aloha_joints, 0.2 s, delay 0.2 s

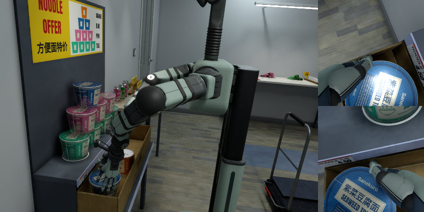R joints 77 -17 52 59 24 6 48, 462 223 189, -15 84 -53, 62 -33 -71, 25, tips 50 79 70, 27 111 91, 5 121 94, -18 113 91. L joints 89 57 50 106 33 15 70, 458 260 197, 48 -63 -60, 20 -59 78, 27, tips 50 -79 70, 27 -115 87, 4 -120 95, -18 -111 92. Torso joints 790. Base. Camera 154 1096 773, 11 -95 -29, -99 -13 7
[1.554, 1.000, 0.876, 1.843, 0.569, 0.260, 1.219, 0.33, 0.050, -0.079, 0.070, 0.027, -0.115, 0.087, 0.004, -0.120, 0.095, -0.018, -0.111, 0.092, 1.350, -0.295, 0.905, 1.027, 0.421, 0.099, 0.842, 0.31, 0.050, 0.079, 0.070, 0.027, 0.111, 0.091, 0.005, 0.121, 0.094, -0.018, 0.113, 0.091, 0.790, 0.000, 0.000, 0.000]

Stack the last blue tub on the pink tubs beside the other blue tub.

[1.739, 0.992, 0.988, 2.059, 0.851, 0.293, 1.542, 0.31, 0.050, -0.079, 0.070, 0.028, -0.116, 0.086, 0.004, -0.117, 0.097, -0.015, -0.105, 0.096, 1.596, -0.114, 0.991, 1.360, 0.468, 0.053, 0.854, 0.29, 0.050, 0.078, 0.070, 0.027, 0.109, 0.092, 0.005, 0.124, 0.090, -0.018, 0.115, 0.088, 0.791, 0.000, 0.000, 0.000]
